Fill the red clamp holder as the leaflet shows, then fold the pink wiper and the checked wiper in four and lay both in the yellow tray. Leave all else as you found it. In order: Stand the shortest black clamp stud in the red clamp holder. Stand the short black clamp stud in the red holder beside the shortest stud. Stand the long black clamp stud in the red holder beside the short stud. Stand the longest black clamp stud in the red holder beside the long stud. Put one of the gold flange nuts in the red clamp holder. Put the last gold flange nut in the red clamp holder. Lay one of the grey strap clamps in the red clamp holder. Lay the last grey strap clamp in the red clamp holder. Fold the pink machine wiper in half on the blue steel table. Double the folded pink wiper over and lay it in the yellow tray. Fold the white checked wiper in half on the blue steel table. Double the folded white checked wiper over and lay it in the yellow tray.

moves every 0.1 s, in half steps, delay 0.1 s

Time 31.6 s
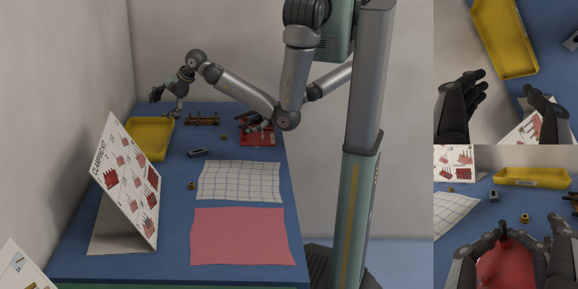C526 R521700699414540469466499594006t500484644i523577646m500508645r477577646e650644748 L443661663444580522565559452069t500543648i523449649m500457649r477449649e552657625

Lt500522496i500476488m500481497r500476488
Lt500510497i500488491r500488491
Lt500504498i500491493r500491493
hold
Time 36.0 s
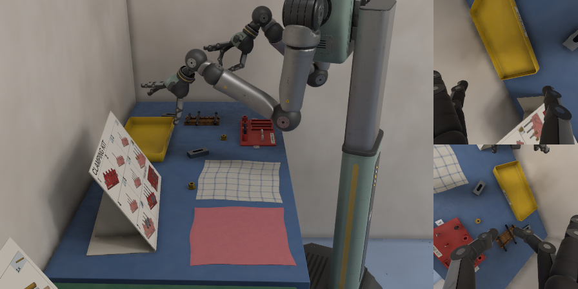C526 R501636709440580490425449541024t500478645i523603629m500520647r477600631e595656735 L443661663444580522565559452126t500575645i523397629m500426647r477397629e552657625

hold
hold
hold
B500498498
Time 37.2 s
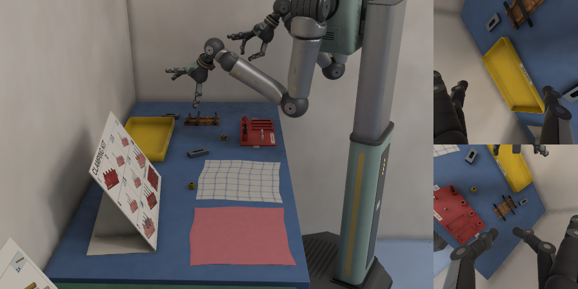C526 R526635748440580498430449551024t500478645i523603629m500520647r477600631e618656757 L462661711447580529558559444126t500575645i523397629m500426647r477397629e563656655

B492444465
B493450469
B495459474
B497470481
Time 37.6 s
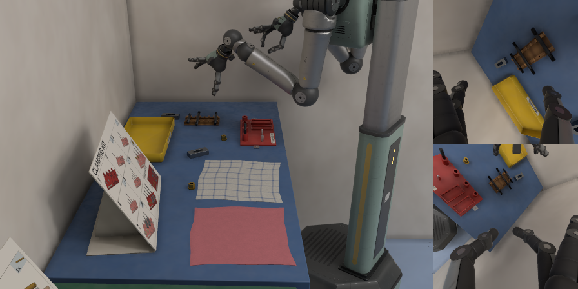C526 R548635776440580504436449557024t500478645i523603629m500520647r477600631e641655776 L481661745450580534552559438126t500575645i523397629m500426647r477397629e576656680

B498482489
hold
hold
hold
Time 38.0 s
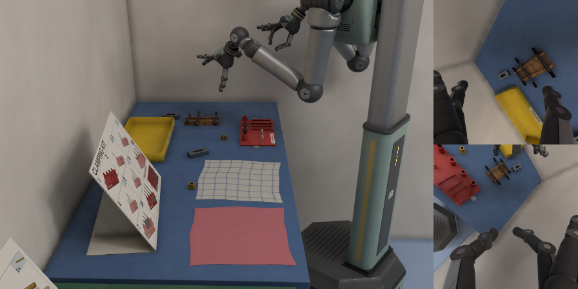C526 R555635783440580506438449559024t500478645i523603629m500520647r477600631e649655782 L486661754451580535550559437126t500575645i523397629m500426647r477397629e581656689

hold
hold
hold
hold
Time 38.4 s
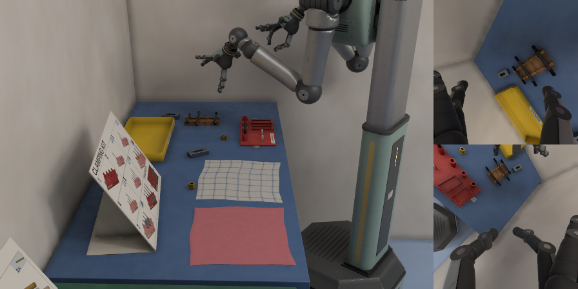C526 R554635782440580506438449559024t500478645i523603629m500520647r477600631e649655782 L485661753451580536550559437126t500575645i523397629m500426647r477397629e581656688

hold
hold
L484516500498490491500t500499500m500501500
L470534505493480483500t500496500m500505500
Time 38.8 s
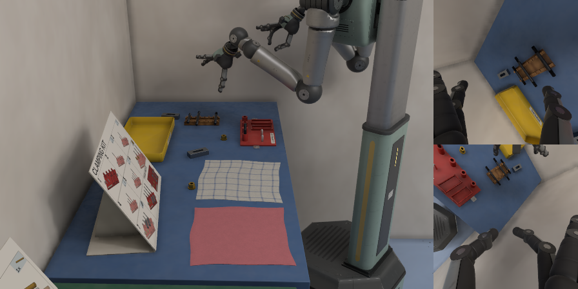C526 R554635782440580506438449559024t500478645i523603629m500520647r477600631e649655782 L485662753452580535551558437126t500575645i523397629m500426647r477397629e581656688

L463540506491476481500t500492500m500508500
L463540506491474481500t500490500m500510500
L468538506490474482500t500489499m500510499
L471536507490472485500t500491499m500510499
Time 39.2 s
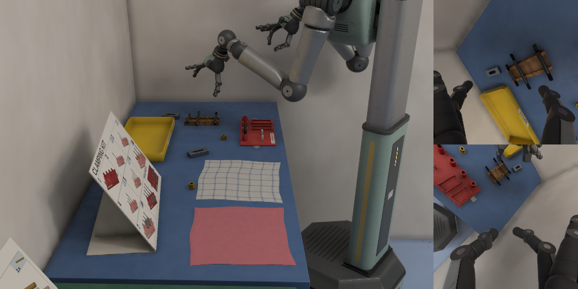C526 R554635782440580506438449559024t500478645i523603629m500520647r477600631e649655782 L477671755459589521570545445113t500566645i523397629m500436647r477397629e566654688

L474536507488470486500t500493499m500510499
L474536507487472488500t500494500m500510500
L473536508487472488500t500494500m500510500
L475536508487470488500t500493500m500511500
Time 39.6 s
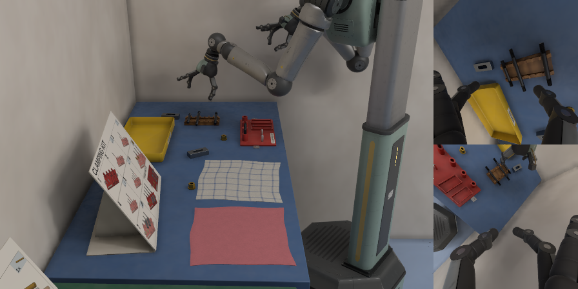C526 R554635782440580506438449559024t500478645i523603629m500520647r477600631e649655782 L471680756466594504585533459092t500558645i523397629m500448647r477397629e553649690

L478534508486470491500t500492500m500512500
L478534508488472492500t500491500m500512500
L480536507488470492500t500491500m500512500
L481536506486470493500t500491500m500512500
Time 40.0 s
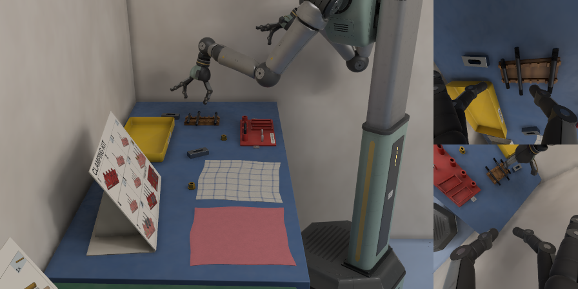C526 R554635782440580506438449559024t500478645i523603629m500520647r477600631e649655782 L465688758475596488595522477070t500550645i523397629m500461647r477397629e542643698

L484534503486470496500t500492500m500512500
L487530501487472498500t500492500m500512500
L493516498492484499500t500491500m500512500
L500502497t500489500m500505500
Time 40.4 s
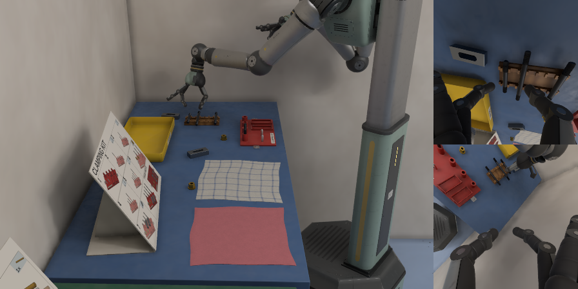C526 R554635782440580506438449559024t500478645i523603629m500520647r477600631e649655782 L461696758483595474598517496048t500541645i523397629m500475647r477397629e536634709

Lt500488500m500505500
L503498497501500502500t500488500
Lt500488500
Lt500498499m500503499
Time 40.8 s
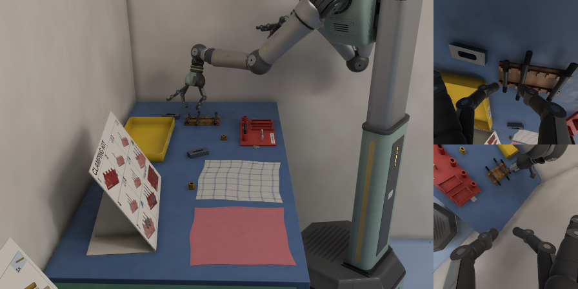C526 R554635782440580506437449559024t500478645i523603629m500520647r477600631e650655782 L462696758482595473598518496030t500529645i523397629m500481647r477397629e535634709

Lt500493498i500502502m500512496r500502502
L504500499t500498500i500501500m500501500r500501500
L504512489501498507500t500496500m500497501
L501526480500498516500t500497501i500499499m500494502r500499499
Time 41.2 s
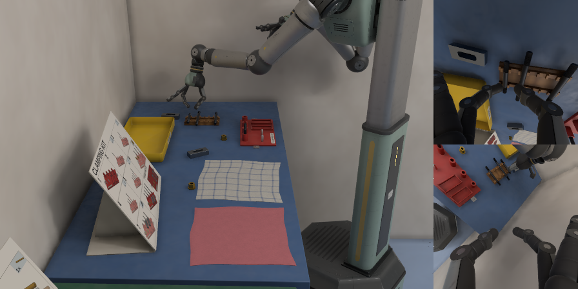C526 R554635782440580506438449559024t500478645i523603629m500520647r477600631e649655782 L462697758481595473598518496018t500523644i523399631m500487645r477399631e535634709

L499532477500498516500t500498499m500502499
L496530480501498510500t500493498i500499499m500512496r500499499
L495528486500498506500t500498500i500497497m500499500r500497497
L495524491500500503500i500497497r500497497
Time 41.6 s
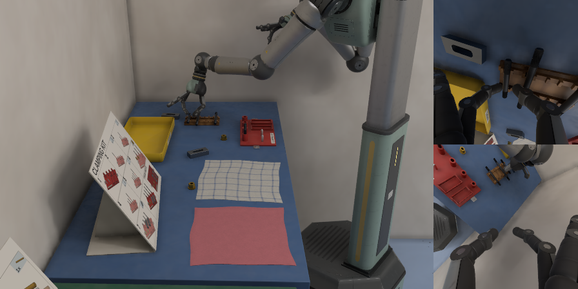C526 R554635782440580506437449559024t500478645i523603629m500520647r477600631e649655782 L460704753473593473596527498012t500519644i523401632m500489644r477401632e537637704

L497514497
L500506497r500497497
hold
Lt500501501
Lt500500501m500501501r500496496
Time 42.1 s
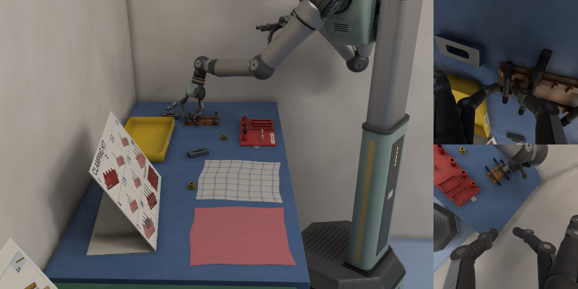C526 R554635782440580506438449559024t500478645i523603629m500520647r477600631e649655782 L459707752473592473596528498018t500519644i523401632m500483646r477401633e538637705

Lt500496501m500504501r500496496
hold
Lt500495500m500506500
Lt500494500i500497497m500506500
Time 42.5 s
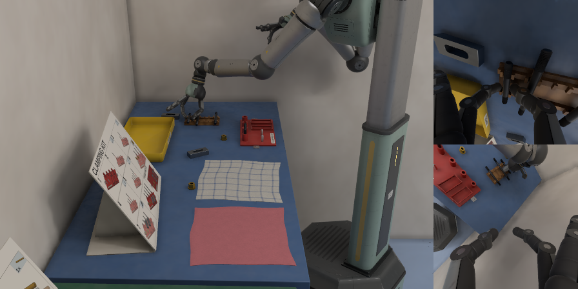C526 R554635782440580506437449559024t500478645i523603629m500520647r477600631e649655782 L459707752473592473596528498012t500516645i523401632m500486647r477402633e538637705

Lt500494500m500506500
Lt500496498m500507497
Lt500489494i500499499m500519490r500498498
Lt500482490i500502502m500529482r500501501
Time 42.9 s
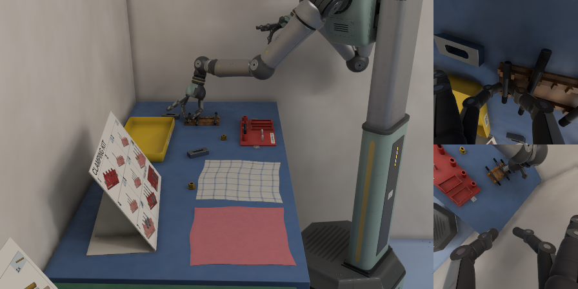C526 R554635782440580506438449559024t500478645i523603629m500520647r477600631e649655782 L459707752473592473596528498007t500513646i523401633m500488648r477402633e538637705

Lt500480489i500505504m500530482r500504503
Lt500479490i500506504r500505504
Lt500480490i500506504r500505504
Li500506504m500530483r500505504
Li500507504
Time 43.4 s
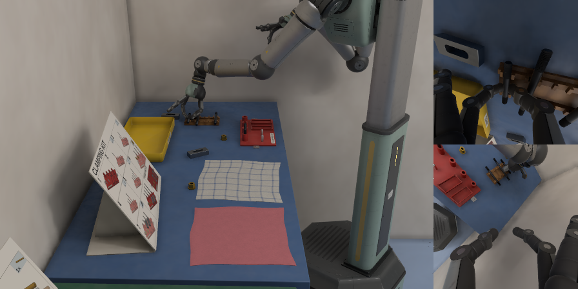C526 R554635782440580506438449559024t500478645i523603629m500520647r477600631e649655782 L459707752473592473596528498004t500512644i523408638m500490646r477407637e538637705

hold
Li500506503
Li500506503
L504496499
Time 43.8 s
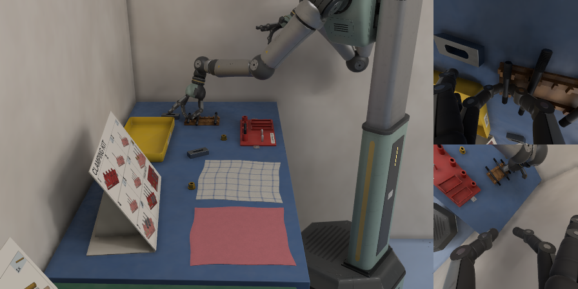C526 R554635782440580506437449559024t500478645i523603629m500520647r477600631e649655782 L459707752473592473596528498004t500512644i523416642m500490646r477412641e538637705

L506496500i500505502
hold
hold
L503474500
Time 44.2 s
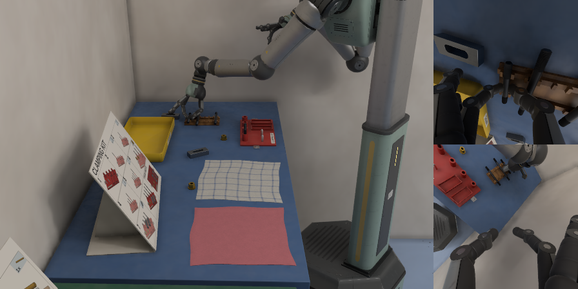C526 R554635782440580506437449559024t500478645i523603629m500520647r477600631e649655782 L460707752473592473596528498004t500512644i523422645m500490646r477412641e538638705

L503452500503498503500
L510456496516494515500
L521474490531490526500
L530482482539488532500
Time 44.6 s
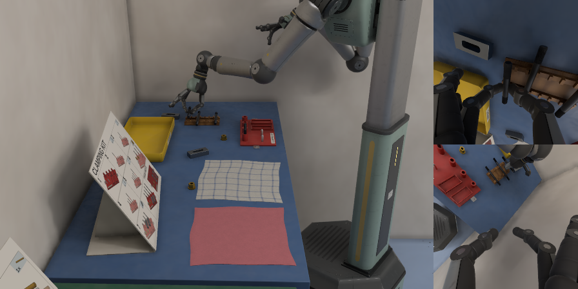C526 R554635782440580506437449559024t500478645i523603629m500520647r477600631e649655782 L461700752466592480594535504004t500512644i523422645m500490646r477412641e539640699

L536484477542486535500
L544486475544486536500
L551484474546486537500
L563484469544486536500
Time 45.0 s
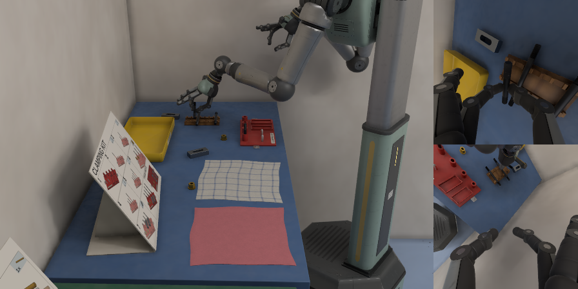C526 R554635782440580506437449559024t500478645i523603629m500520647r477600631e649655782 L468696748444583504580553527004t500512644i523422645m500490646r477412641e554650679

L573484462545486533500
L585488455549484529500
L591488449551482525500e619488409
L594486444553484518500e609470402
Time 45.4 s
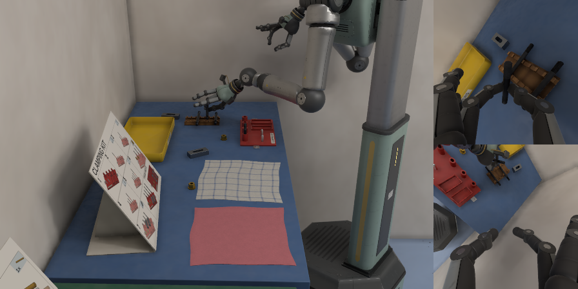C526 R554635782440580506437449559024t500478645i523603629m500520647r477600631e649655782 L484692739425563522563555555004t500512644i523422645m500490646r477412641e578654659

L598484438554488514500e602454398
L595480435558490508500e591440397
L592474438558494505500e576430404
L586472441554494501500e565428416
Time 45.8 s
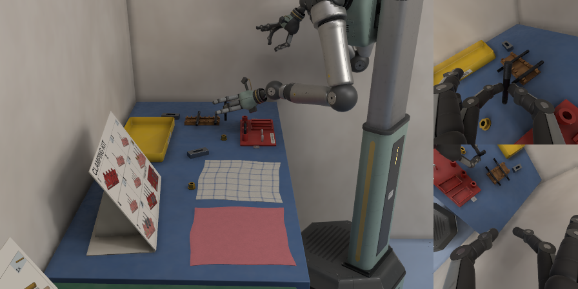C526 R554635782440580506437449559024t500478645i523603629m500520647r477600631e649655782 L504687726418543538553531579004t500512644i523422645m500490646r477412641e600644637

L574474448545496500500
L561484460537498500500
L544498472526498499500
L524518485516500500500
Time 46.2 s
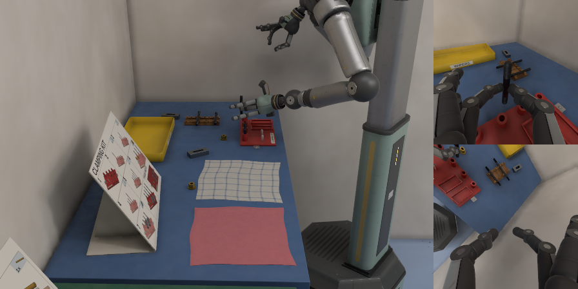C526 R554635782440580506438449559024t500478645i523603629m500520647r477600631e649656782 L519683715417530548551504586004t500512644i523422645m500490646r477412641e612630623

L509532495
L503524500
hold
hold
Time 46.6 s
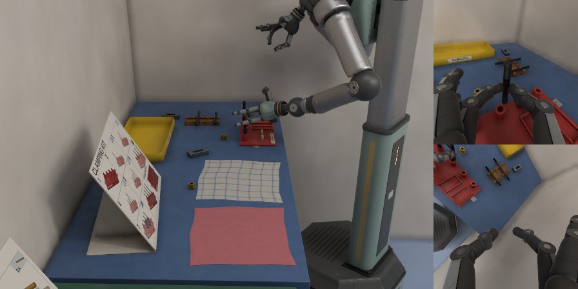C526 R554635782440580506437449559024t500478645i523603629m500520647r477600631e649656782 L521688714417527549551500586004t500512644i523422645m500490646r477412641e614629623

hold
L502500499
L502502496
L503504495
L503506495498500501500
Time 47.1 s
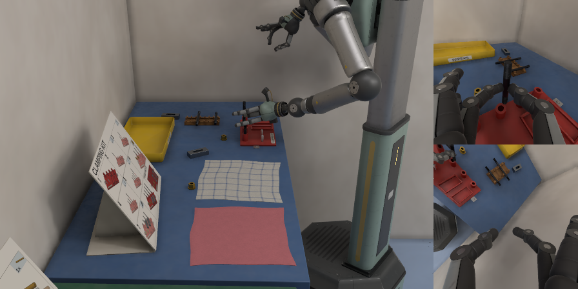C526 R554635782440580506438449559024t500478645i523603629m500520647r477600631e649656782 L521688714417527549551500586004t500512644i523422645m500490646r477412641e614629623

L503506495
L505506493500500503500
L505506493
L505504493
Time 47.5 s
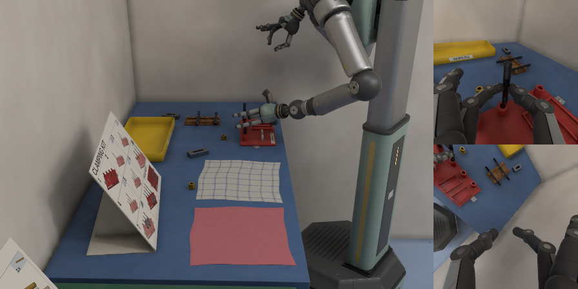C526 R554635782440580506437449559024t500478645i523603629m500520647r477600631e649656782 L522690713417527549551501586004t500512644i523422645m500490646r477412641e614629623

L505504496
L502506499
L501506502
L503506500
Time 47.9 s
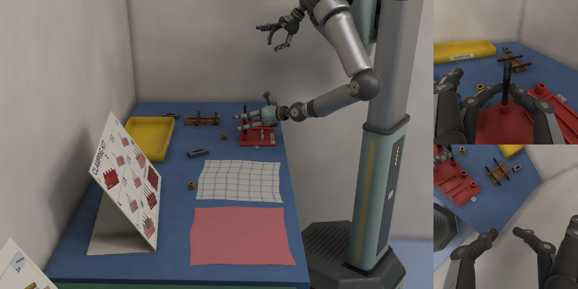C526 R554635782440580506438449559024t500478645i523603629m500520647r477600631e649656782 L522691712417526549551501586004t500512644i523422645m500490646r477412641e614629623

L503508500
L503508500
L501508502
L503510500
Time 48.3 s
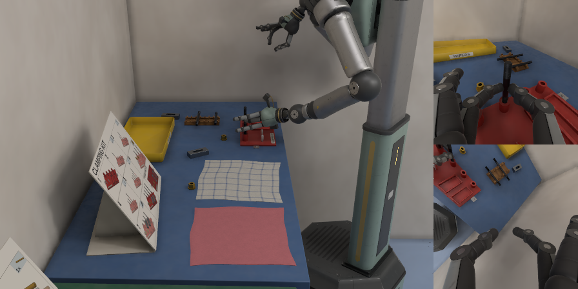C526 R554635782440580506438449559024t500478645i523603629m500520647r477600631e649656782 L522693712417526549551501586004t500512644i523422645m500490646r477412641e614630624

L502510499
L502508499
L503508500
L503510500
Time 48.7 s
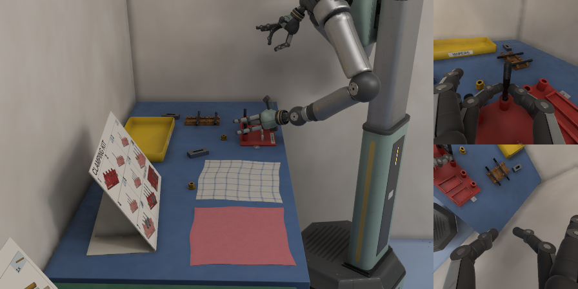C526 R554635782440580506438449559024t500478645i523603629m500520647r477600631e649656782 L522696712417526549551501586004t500512644i523422645m500490646r477412641e614631624

L501510502
L501510502
L503510500
L503506500
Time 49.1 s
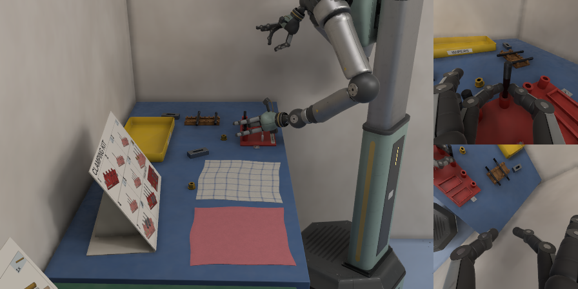C526 R554635782440580506438449559024t500478645i523603629m500520647r477600631e649656782 L522698712417526549551501586004t500512644i523422645m500490646r477412641e614632626

hold
hold
Lt500487494m500520490r500499499
Lt500497499m500505498r500499500
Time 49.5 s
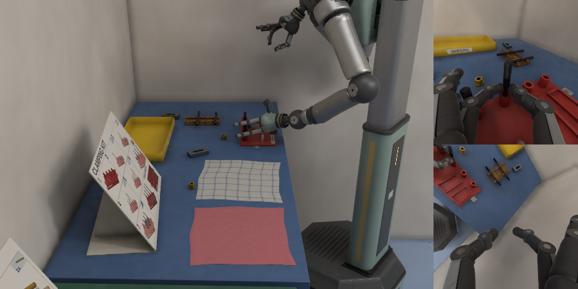C526 R554635782440580506438449559024t500478645i523603629m500520647r477600631e649656782 L522699712417526549551501586004t500512644i523422645m500490646r477412641e614633626

Lt500501500m500499500
Lr500499499
Lt500501500
Lt500501500m500500499
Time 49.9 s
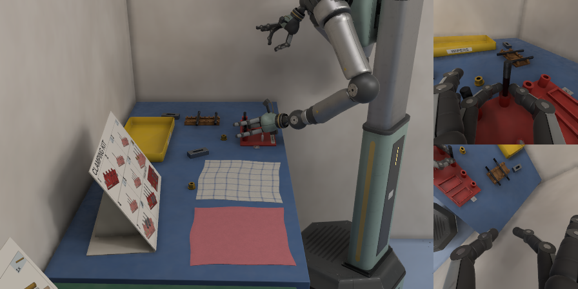C526 R554635782440580506438449559024t500478645i523603629m500520647r477600631e649656782 L522699712417526549551501586008t500514645i523422645m500488647r477413641e614633626

Lt500504500m500497500
Lt500508500i500490495m500492500r500494496
Lt500508500i500486492m500492500r500489492
Lt500505500i500486492m500495500r500489492
